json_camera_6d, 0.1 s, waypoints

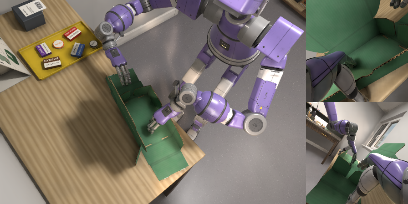R -137 -117 1348, 11 80 58, 48 47 -74, 96, tips 15 -12 123, 21 105 124, 4 106 126, -13 106 122. L 33 88 1318, -5 45 89, 87 -43 26, 96, tips 16 8 122, 21 -106 124, 4 -106 125, -13 -107 122. Base. Camera 1201, 13 -49 -87
{"right": {"position": [-0.137, -0.117, 1.348], "rotation": [0.873, -0.359, 0.331, 0.475, 0.474, -0.741], "gripper": 0.096, "thumb": [0.015, -0.012, 0.123], "index": [0.021, 0.105, 0.124], "middle": [0.004, 0.106, 0.126], "ring": [-0.013, 0.106, 0.122]}, "left": {"position": [0.033, 0.088, 1.318], "rotation": [-0.498, -0.785, 0.369, 0.866, -0.425, 0.264], "gripper": 0.096, "thumb": [0.016, 0.008, 0.122], "index": [0.021, -0.106, 0.124], "middle": [0.004, -0.106, 0.125], "ring": [-0.013, -0.107, 0.122]}, "base": [0.000, 0.000, 0.000]}

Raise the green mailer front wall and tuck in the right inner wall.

{"right": {"position": [-0.141, -0.121, 1.350], "rotation": [0.873, -0.359, 0.329, 0.475, 0.474, -0.742], "gripper": 0.094, "thumb": [0.015, -0.004, 0.125], "index": [0.021, 0.100, 0.125], "middle": [0.004, 0.099, 0.126], "ring": [-0.013, 0.100, 0.122]}, "left": {"position": [0.033, 0.092, 1.328], "rotation": [-0.492, -0.790, 0.367, 0.871, -0.440, 0.220], "gripper": 0.095, "thumb": [0.016, 0.008, 0.122], "index": [0.021, -0.106, 0.124], "middle": [0.006, -0.117, 0.124], "ring": [-0.013, -0.106, 0.122]}, "base": [0.000, 0.000, 0.000]}
